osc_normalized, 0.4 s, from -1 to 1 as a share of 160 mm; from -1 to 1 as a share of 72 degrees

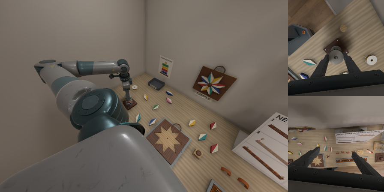R 723 -39 527, 0 0 -100, 0 -100 0, 128. L 250 594 101, 0 0 -100, 29 96 0, 56. Base. Head 60 46. Camera 94 73 658, 35 59 -73, 86 -50 0

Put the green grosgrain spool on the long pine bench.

[0.000, 0.000, 0.000, 0.000, 0.000, 0.000, -1.00, 0.002, 0.000, 0.041, 0.003, -0.001, 0.000, 0.17, 0.000, 0.000, 0.000, 0.000, 0.000]
